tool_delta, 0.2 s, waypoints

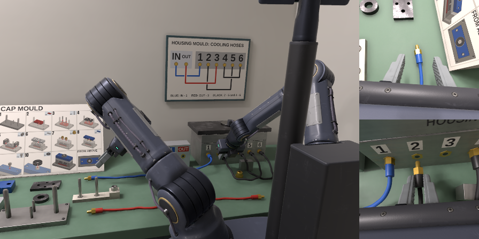R 210 464 1175, -16 75 64, 97 0 24, 15. L -294 445 1034, -68 73 -4, -6 0 100, 48. Base. Camera 526, 1 25 97, 100 -4 0

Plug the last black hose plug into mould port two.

R508500507500500500486 L500500500499500501500 B500500500
